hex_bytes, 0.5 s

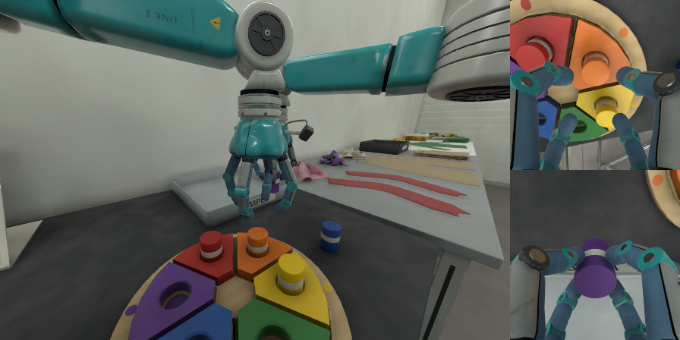R 44 126 400, 0 100 0, -100 1 10, 29, tips 0 -21 122, 22 0 123, 0 22 122, -21 0 122. L 5 122 248, -1 100 -1, 40 2 92, 54, tips 0 34 123, 34 0 123, 0 -34 123, -34 0 123. Base. Camera 243, 0 27 96, 100 0 0

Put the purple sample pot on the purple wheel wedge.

8038027FA800800800E268007E980F81D80080B8008268197D78008107FE7FB7FD80080080091C8008008008008008008008008008008008008037DB8A9
